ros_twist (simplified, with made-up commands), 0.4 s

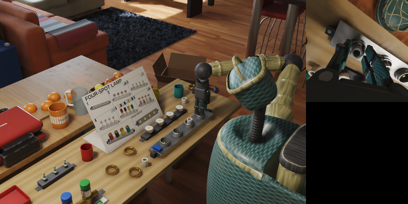R 496 -341 76, 0 -1 -100, -25 97 -1, 37. Base. Camera -328 1010 1120, 55 -64 -54, -76 -65 -1

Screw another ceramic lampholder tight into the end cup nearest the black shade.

twist: {linear: {x: 0.001, y: -0.001, z: -0.001}, angular: {x: 0.00, y: 0.00, z: 0.01}}
gripper: {position: 0.000}
cmd_vel: {linear: {x: 0.000, y: 0.000}, angular: {z: 0.000}}
